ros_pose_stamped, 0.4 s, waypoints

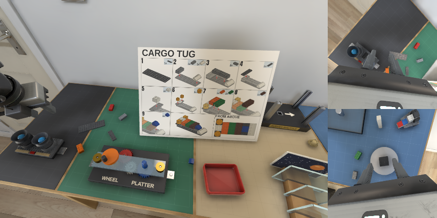R 151 -680 869, 6 -40 -91, -99 -16 0, 55. L 444 329 934, 40 11 -91, 26 -97 0, 37. Base. Camera 119 -8 1262, 67 -7 -74, -10 -100 0
right_pose: {position: {x: 0.1505, y: -0.6798, z: 0.8691}, orientation: {x: 0.745, y: -0.634, z: 0.157, w: 0.136}}
right_gripper: {position: 0.0550}
left_pose: {position: {x: 0.4440, y: 0.3287, z: 0.9340}, orientation: {x: -0.969, y: -0.129, z: -0.211, w: 0.028}}
left_gripper: {position: 0.0372}
base: {forward: 0.0000, left: 0.0000, turn_left: 0.000}

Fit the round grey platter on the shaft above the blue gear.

right_pose: {position: {x: 0.1500, y: -0.6884, z: 0.8333}, orientation: {x: 0.722, y: -0.660, z: 0.152, w: 0.141}}
left_pose: {position: {x: 0.4441, y: 0.3286, z: 0.9340}, orientation: {x: -0.969, y: -0.129, z: -0.211, w: 0.028}}
base: {forward: -0.0001, left: 0.0001, turn_left: 0.000}
